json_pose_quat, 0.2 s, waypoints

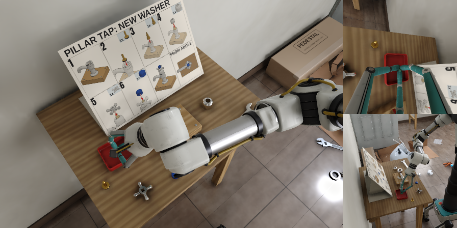R 553 98 888, 49 28 -83, 79 -55 28, 4, tips 0 -9 199, 6 4 199, -8 4 199. Base. Camera 177 175 1633, 43 -31 -85, -59 -81 0
{"arm": {"position": [0.553, 0.098, 0.888], "rotation": [0.000, -0.832, -0.472, -0.293], "gripper": 0.004, "thumb": [0.000, -0.009, 0.199], "index": [0.006, 0.004, 0.199], "middle": [-0.008, 0.004, 0.199]}, "base": [0.000, 0.000, 0.000]}

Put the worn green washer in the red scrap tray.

{"arm": {"position": [0.553, 0.098, 0.875], "rotation": [0.000, -0.831, -0.472, -0.294], "gripper": 0.000, "thumb": [0.000, -0.001, 0.196], "index": [-0.002, -0.001, 0.196], "middle": [0.002, -0.002, 0.195]}}
